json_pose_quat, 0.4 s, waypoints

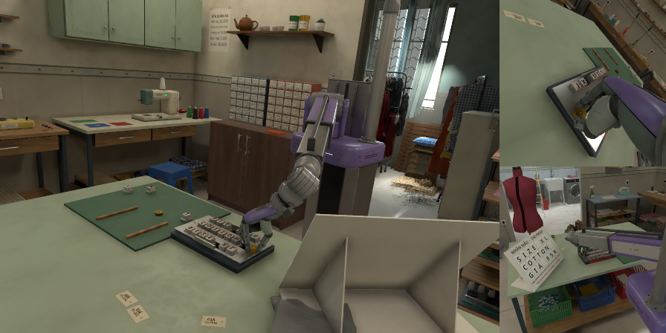R 721 270 46, 1 1 -100, 49 -87 0, 15, tips 14 32 121, 24 60 122, 8 64 122, -8 28 67, -17 30 58. Base. Camera 1354 862 518, -68 -68 -27, -72 69 8
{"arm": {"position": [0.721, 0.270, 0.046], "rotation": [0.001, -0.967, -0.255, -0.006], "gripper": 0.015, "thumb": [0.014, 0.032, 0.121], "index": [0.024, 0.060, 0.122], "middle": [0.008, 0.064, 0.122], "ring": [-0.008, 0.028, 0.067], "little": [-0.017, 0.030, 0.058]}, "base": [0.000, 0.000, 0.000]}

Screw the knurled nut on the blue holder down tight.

{"arm": {"position": [0.719, 0.270, 0.044], "rotation": [-0.003, -0.988, -0.153, 0.000], "gripper": 0.001, "thumb": [0.020, 0.063, 0.106], "index": [0.021, 0.045, 0.117], "middle": [0.006, 0.046, 0.114], "ring": [-0.008, 0.029, 0.064], "little": [-0.017, 0.031, 0.057]}}
